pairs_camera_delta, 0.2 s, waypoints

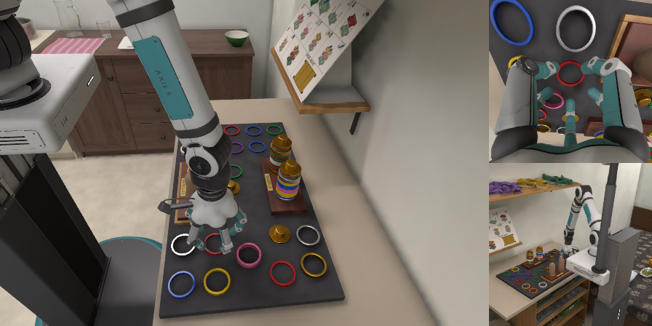R -69 167 670, -3 74 67, 67 -48 56, 65, tips 0 -41 147, 38 -13 146, 24 33 146, -24 33 146, -39 -12 147. Base. Camera 1464, 3 -74 -67

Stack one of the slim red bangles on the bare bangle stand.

position x=+0 y=+1 z=+1 rotation rx=-0.1 ry=+0.0 rz=-0.1 grip=+1 thumb thumb_x=+0 thumb_y=+1 thumb_z=+0 index index_x=-1 index_y=+0 index_z=+0 middle middle_x=+0 middle_y=-1 middle_z=+0 ring ring_x=+0 ring_y=+0 ring_z=+0 little little_x=+0 little_y=+0 little_z=+0 | base forward=+0 left=+0 turn_left=+0.0
